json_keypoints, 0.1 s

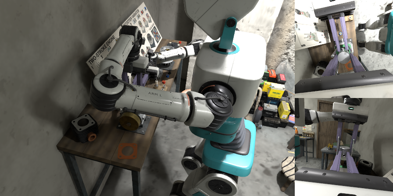R 397 40 182, -12 99 0, 99 12 0, 20. L 394 76 199, 0 0 -100, -100 -8 0, 49. Base. Camera 34 773 824, 29 -70 -65, -92 -39 0
{"right": {"points": [411.1, -79.5, 182.1, 377.2, 37.3, 182.2, 417.4, 42.0, 182.2]}, "left": {"points": [394.0, 76.1, 318.9, 360.0, 73.5, 198.9, 428.4, 78.8, 199.0]}, "base": [0.0, 0.0, 0.000]}

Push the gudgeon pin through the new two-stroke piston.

{"right": {"points": [411.5, -87.5, 183.8, 378.1, 29.5, 180.9, 418.3, 34.0, 181.0]}, "left": {"points": [393.9, 76.0, 319.3, 364.7, 73.8, 199.3, 423.3, 78.3, 199.3]}, "base": [-0.1, 0.0, 0.000]}
